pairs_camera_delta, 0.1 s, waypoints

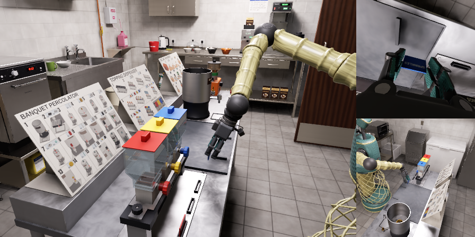R 151 136 1057, -35 82 46, -30 36 -88, 59. Base. Camera 614, 0 -93 -38

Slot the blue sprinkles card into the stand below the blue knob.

position x=-30 y=+26 z=-65 rotation rx=-0.2 ry=-0.7 rz=+0.2 grip=-11 | base forward=+0 left=+0 turn_left=+0.0
